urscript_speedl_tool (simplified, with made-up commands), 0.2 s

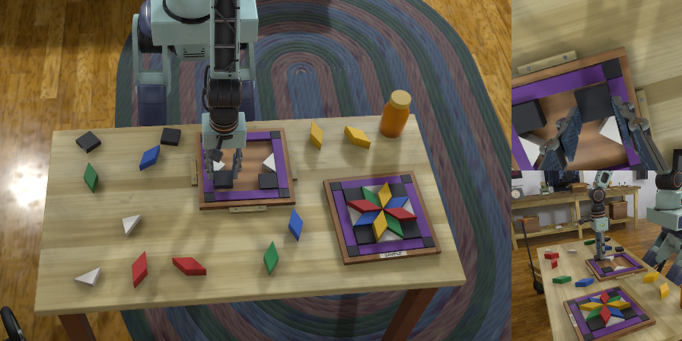R -21 1273 905, 0 100 0, -100 0 -9, 44. Base. Camera 1334, 4 81 58, 100 -4 0

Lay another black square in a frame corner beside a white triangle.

speedl(in_tool([0.000, 0.000, 0.021, -0.06, -0.03, 0.00]), a=5)
rq_move(186)
set_base([0.000, 0.000, 0.00])
